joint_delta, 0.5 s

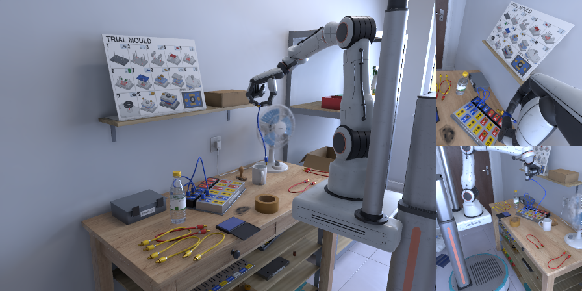R joints 35 3 101 -107 -84 124, 553 -127 444, 5 19 -98, 83 54 15, 1, tips 27 48 156, 26 76 158, 9 64 89, -14 62 79, -31 60 72. Torso joints 555. Base. Camera -311 1085 641, 65 -71 -25, -74 -67 0

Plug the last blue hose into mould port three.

R504502521591458282499t504532480i507473481m500500499r500501499l501500500 B500500500
